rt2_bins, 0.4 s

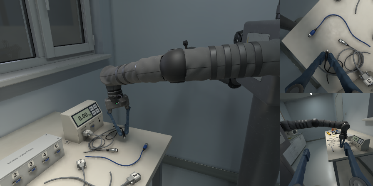R 355 -243 1091, 32 94 -10, 94 -33 -3, 124. L 620 55 851, -17 11 -98, 92 38 -11, 9. Camera 436 782 1290, 13 -94 -33, -99 -13 -3

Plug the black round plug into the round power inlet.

0 128 128 128 128 128 128 0 139 116 132 108 110 41 254
